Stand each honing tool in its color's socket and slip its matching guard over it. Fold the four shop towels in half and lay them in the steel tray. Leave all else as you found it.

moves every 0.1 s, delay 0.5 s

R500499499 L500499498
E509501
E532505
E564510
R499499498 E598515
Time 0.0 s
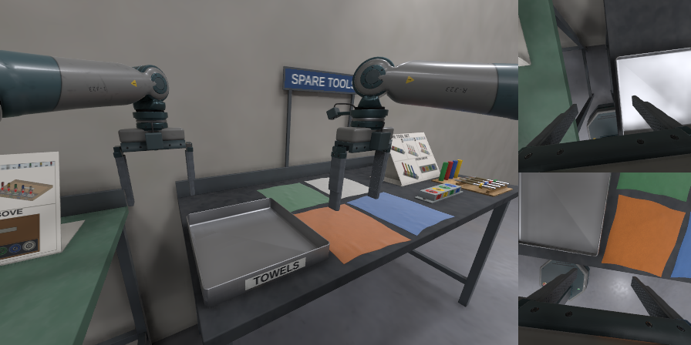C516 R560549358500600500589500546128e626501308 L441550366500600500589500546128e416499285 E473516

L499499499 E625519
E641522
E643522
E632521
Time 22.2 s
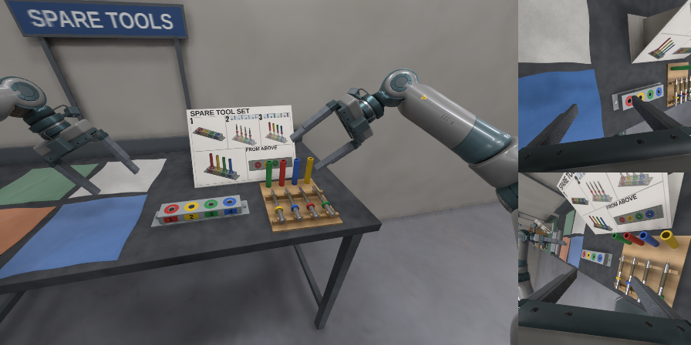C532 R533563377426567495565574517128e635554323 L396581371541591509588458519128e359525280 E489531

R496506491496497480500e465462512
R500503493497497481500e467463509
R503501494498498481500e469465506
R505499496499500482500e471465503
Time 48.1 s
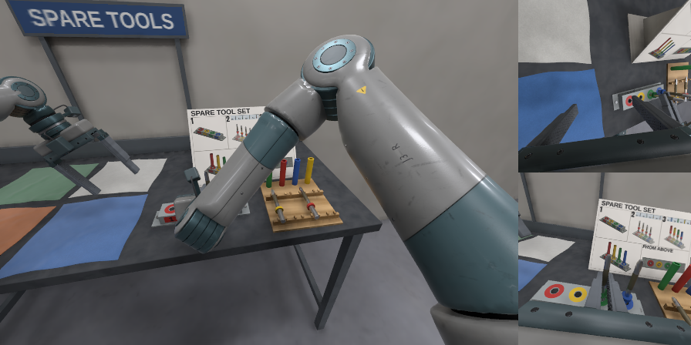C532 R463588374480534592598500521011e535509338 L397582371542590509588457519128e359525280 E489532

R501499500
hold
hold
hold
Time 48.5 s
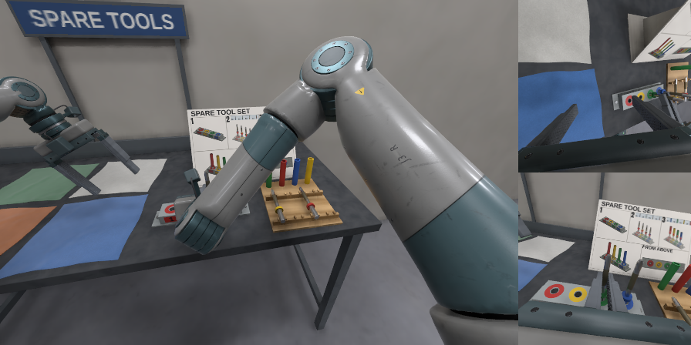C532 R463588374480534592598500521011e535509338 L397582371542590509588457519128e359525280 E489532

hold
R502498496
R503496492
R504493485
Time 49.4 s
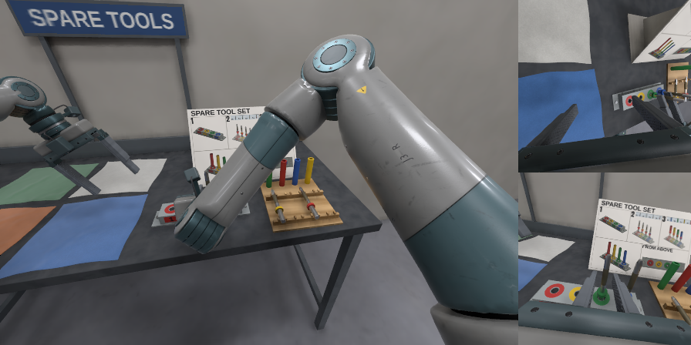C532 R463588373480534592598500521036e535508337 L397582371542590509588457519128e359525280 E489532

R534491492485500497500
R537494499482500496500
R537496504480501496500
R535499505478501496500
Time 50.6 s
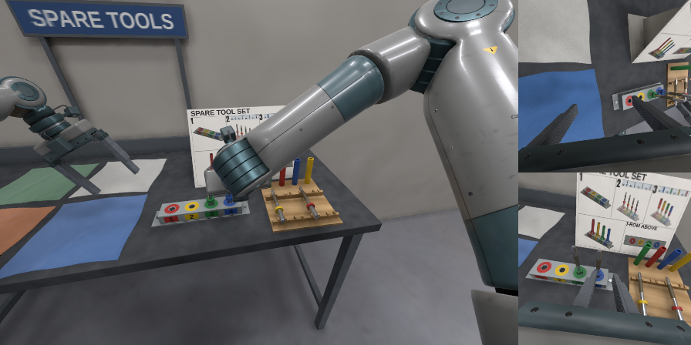C532 R487582365486570570598500520036e570497333 L396582371542590509588457519128e359525280 E489532

R522506509478500496500
R521507509478501496500
R519508509478501496500
R518510509478501496500
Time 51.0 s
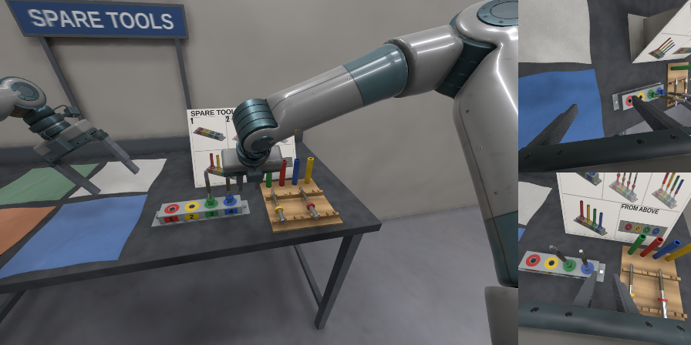C532 R495583368490586550598500519036e583499333 L396582371542590509588457519128e359525280 E489532

R517510509478501496500
R517510510478501496500
R517510510479501496500
R517510510479501496500
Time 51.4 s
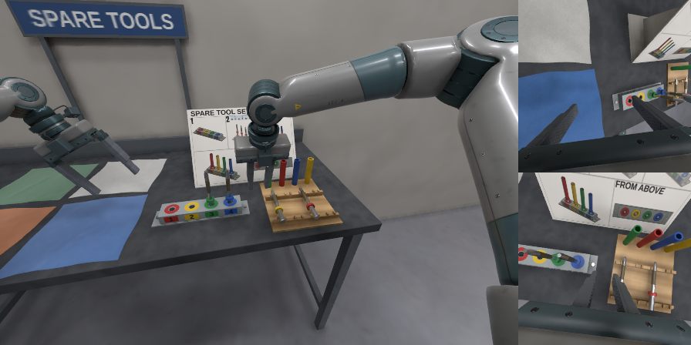C532 R502585371495596526598500519036e588504334 L396582371542591509588457519128e359525280 E489532

R516510508480501496500e478523515
R514511506482500497500
R512513503485500497500
R510515500489500498500
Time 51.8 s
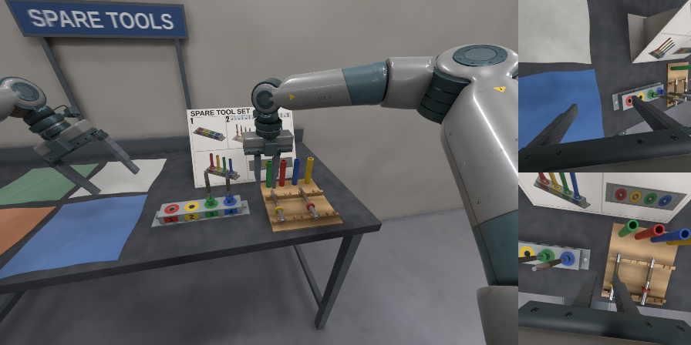C532 R508588374499600500598500517036e586511339 L396582371542591509588457519128e359525280 E489532

R507518497493500498500
R505520494
R504522492
R503522492
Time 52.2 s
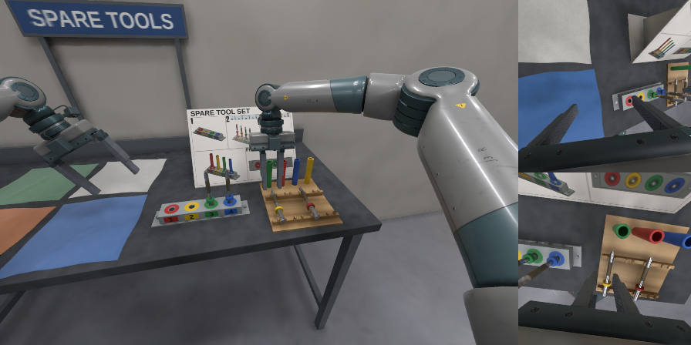C532 R513592377504597477599500516036e580519344 L396582371542591509588458519128e359525279 E489532

R502519492
R502516493
R502511495e499505502
R501508496e498502501
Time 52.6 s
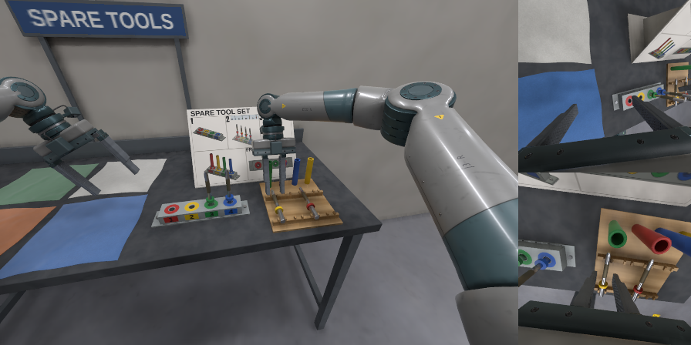C532 R515598377506594467599500516036e578525346 L396582370542591509588457519128e359525279 E489532

hold
hold
hold
hold
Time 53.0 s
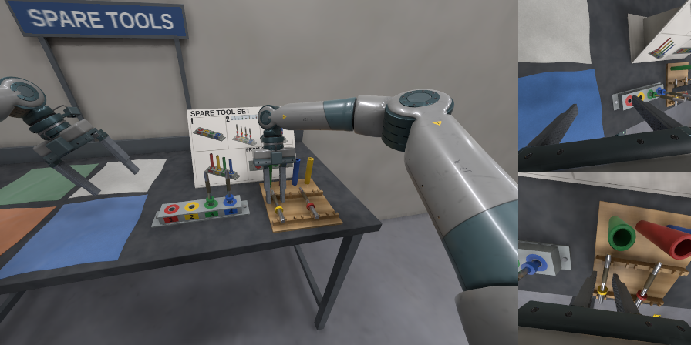C532 R516605375506594466599500516036e580528347 L396582370542590509588457519128e359525279 E489532

R501499499500500500464
hold
hold
hold
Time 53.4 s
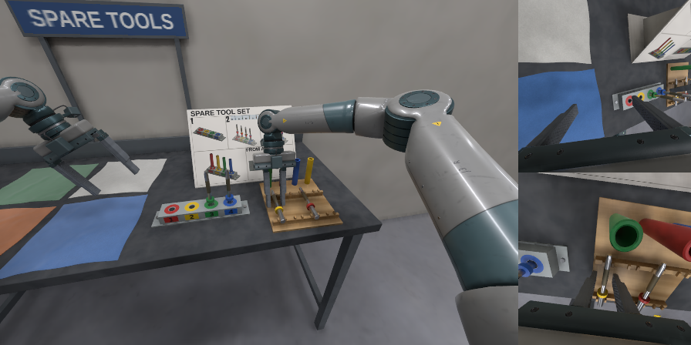C532 R516607374506594467599500516036e580528347 L396582370542590509588457519128e359525280 E489532

hold
hold
hold
hold
R501496499
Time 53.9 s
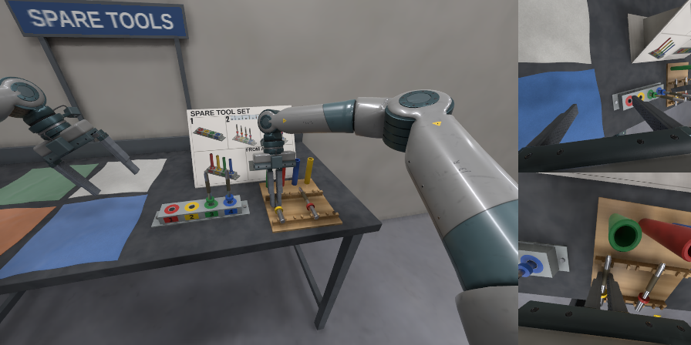C532 R516607374506594467599499516011e580528347 L396582370542591509588457519128e359525280 E489532

R501493499
R501486499
R501479499
R500473499501500501500
R498469498503500501500
R496470497506500501500
R493473496510500502500
R490478495514500503500
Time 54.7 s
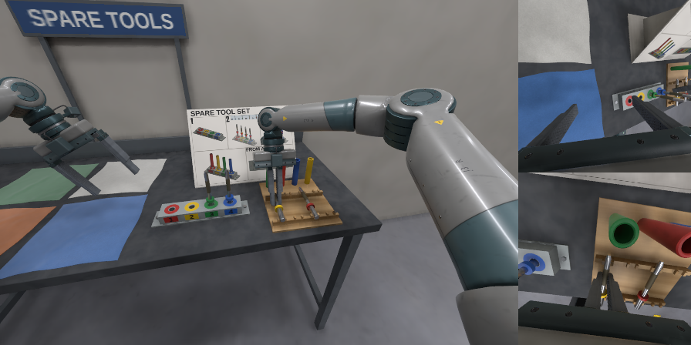C532 R516605374506594467599500516011e580527346 L396582370542591509588457519128e359525279 E489532

R487482494518500504500e511475487
R486485493520499504500
R485486493521499504500
R485486493522499504500
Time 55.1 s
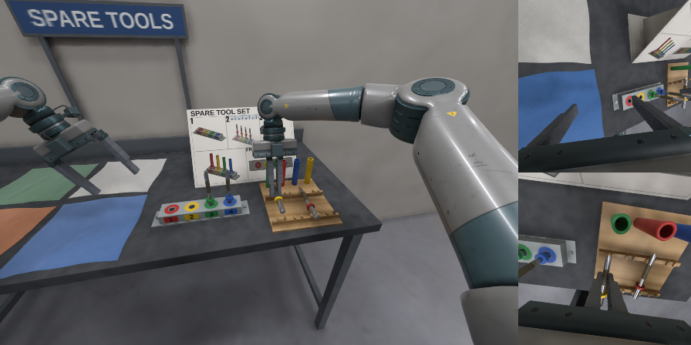C532 R515596374505596471599500516011e581522345 L396582370542590509588457519128e359525279 E489532

R484486493522499504500
R484485493522499504500
R484485492522499505500e501477486
R484485492522499505500
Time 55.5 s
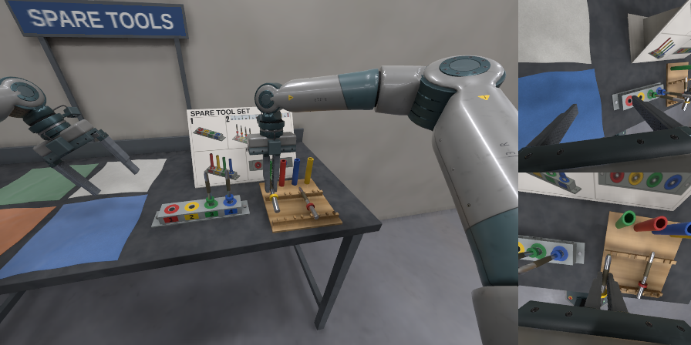C532 R511590372502600491599500517011e585514340 L396582370542590509588457519128e359525280 E489532

R484486492522499505500
R483488493522499504500
R482489494522499504500
R481490494522499504500
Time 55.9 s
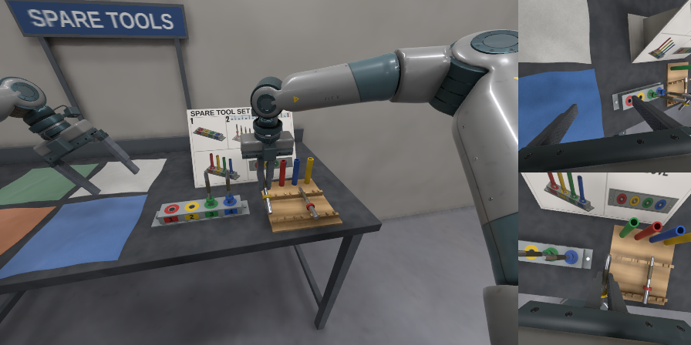C532 R505586370497598517598500518011e588506336 L396582371542590509588457519128e359525280 E489532

R481491494522499505500e477486496
R481492494522499505500
R481492494522499505500
R480492493522499505500
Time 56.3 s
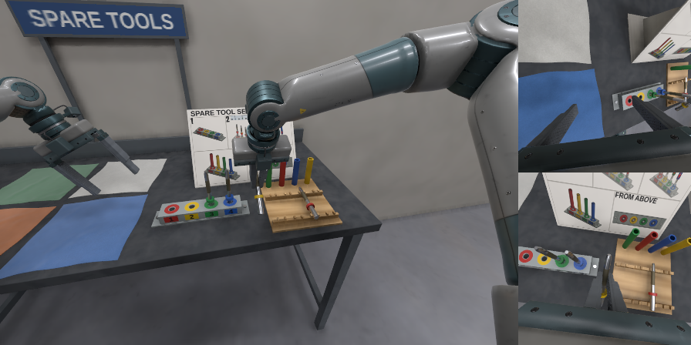C532 R500582368492590542598500519011e587499331 L396582371542590509588457519128e359525280 E489532

R479492493522499505500
R476492493521499504500
R471492492520499504500e446502504
R464492492518499504500e438503501
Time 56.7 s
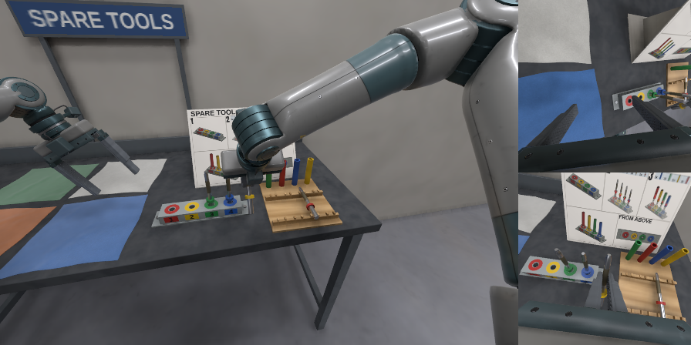C532 R493579367488576564598500519011e580493329 L396582371542590509588457519128e359525280 E489532

R457493492516499504500
R451494494513499503500
R448495496511500502500
R449495501509500502500
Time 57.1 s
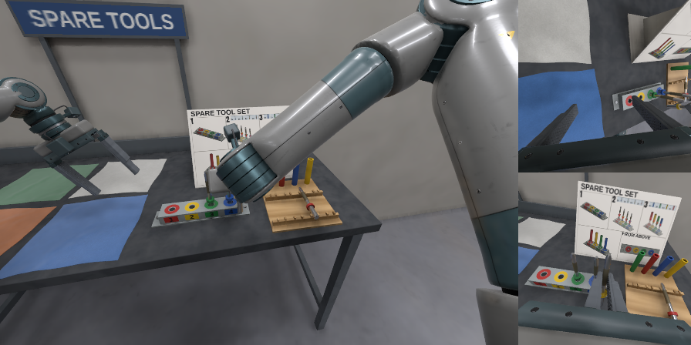C532 R484577365483555582598500521011e563492331 L396582371542591509588457519128e359525280 E489532

R453496506507500502500
R460498513
R467500517
R475504518
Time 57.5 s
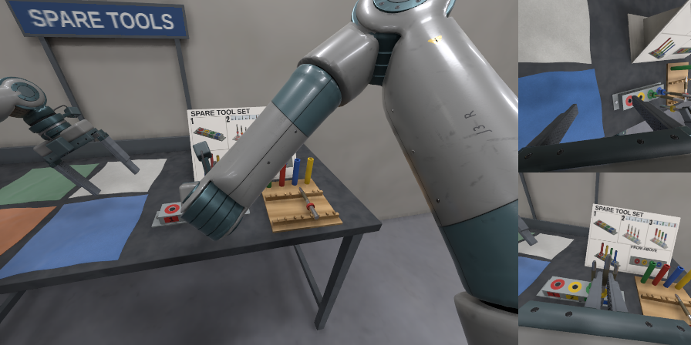C532 R471575363481542589598500521011e547493331 L397582371542590509588457519128e359525280 E489532

R482506515
R489508511
R494508506
R498507502
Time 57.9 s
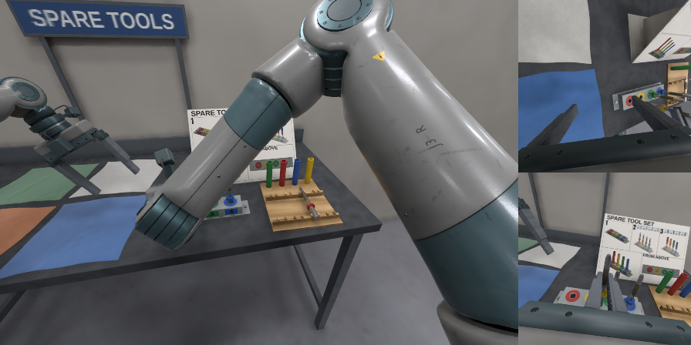C532 R455574366481535592598500521011e531497329 L397582371542590509588457519128e360525280 E489532

R500505500
hold
hold
R501499499501500500500
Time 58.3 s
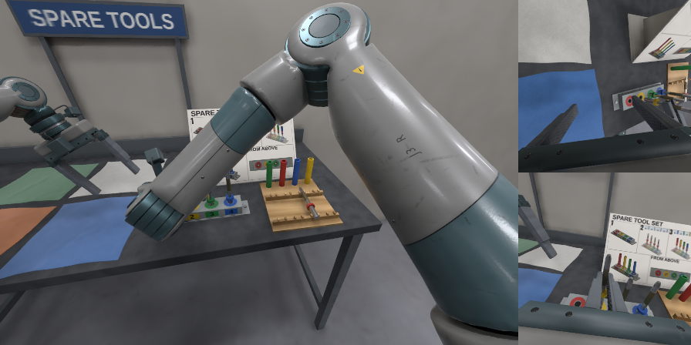C532 R449577371480535592598500521011e527501330 L397582371542591509588457519128e359525280 E489532

hold
hold
hold
R501500499
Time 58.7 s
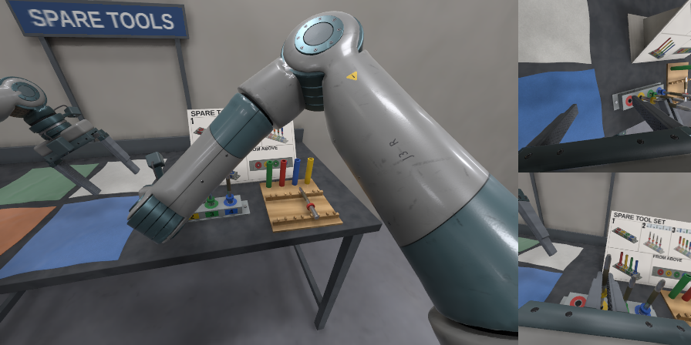C532 R448579371480535592598500521011e526503331 L397582371542590509588457519128e359525280 E489532

R501502499
R501504499
R502505499
R502505499
R502506499
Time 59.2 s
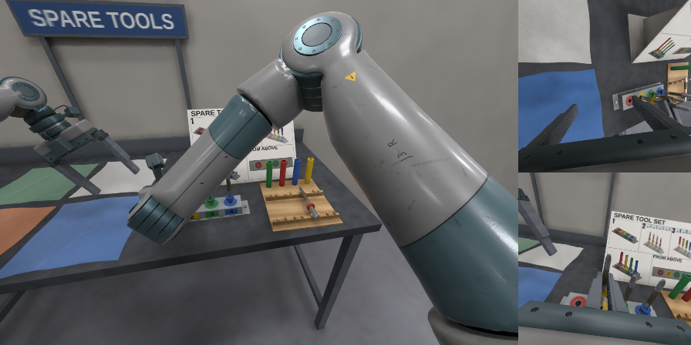C532 R448579371480534592598500521011e525503331 L397582371542590509588457519128e359525280 E489532

R501505499
R501506499
R501506500
R501505499
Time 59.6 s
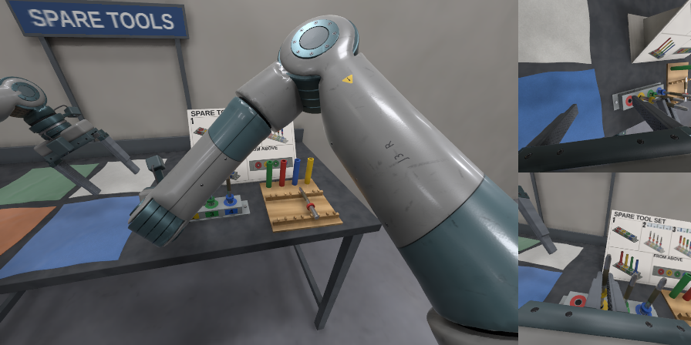C532 R448580371480534592598500521011e525504331 L397582371542590509588457519128e359525280 E489532

R501505499
R501505499
R501505499
R501505499
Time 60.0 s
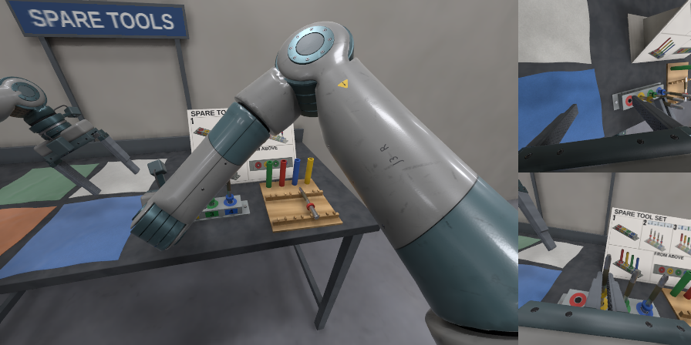C532 R448583371480534592598500521011e524506332 L397582371542590509588457519128e359525280 E489532

R501505499
R501506499
R501506499
R501506499
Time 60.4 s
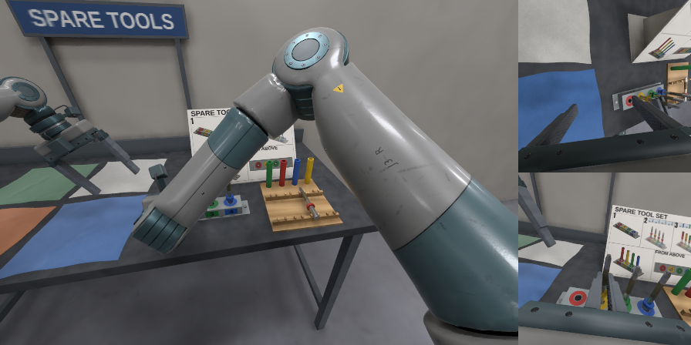C532 R448585371480534592598500521011e523507333 L397582371542590509588457519128e359525280 E489532

R501504499
hold
hold
hold
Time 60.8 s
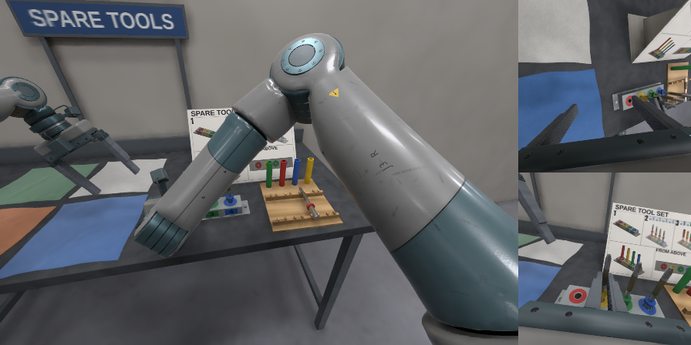C532 R448587371480534592598500521011e522509333 L397582371542590509588457519128e359525280 E489532

R501501500499500500513
R501499500499500500525
hold
hold
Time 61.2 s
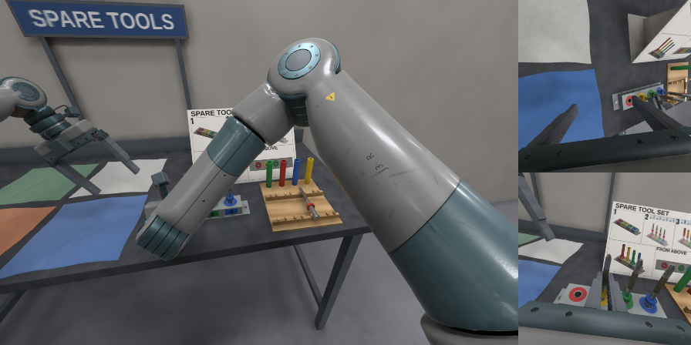C532 R448589371480534592598500521011e521510334 L397582371542590509588457519128e359525280 E489532

hold
hold
hold
R502498496
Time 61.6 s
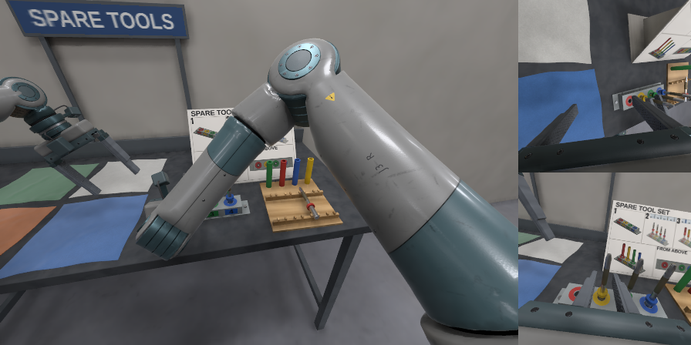C532 R448589372480534592598500521036e522510333 L397582371542590509588457519128e359525280 E489532

R503496492
R504494485
R506491479e496491493
R512489475499500500500
R519488474498500500500
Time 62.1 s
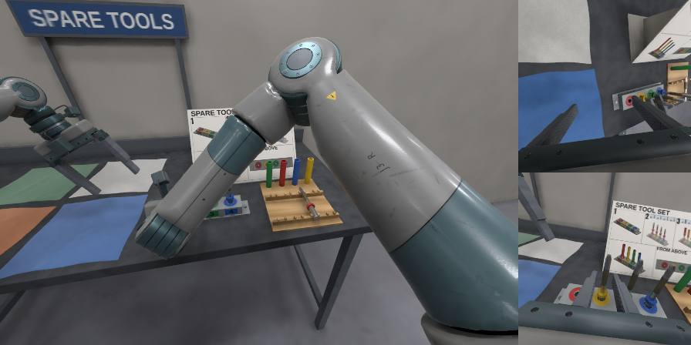C532 R448588371480535592598500521036e522509333 L397582371542590509588457519128e359525280 E489532

R529489478495500499500
R537490485493500498500
R547492494489500498500
R553493501487500497500
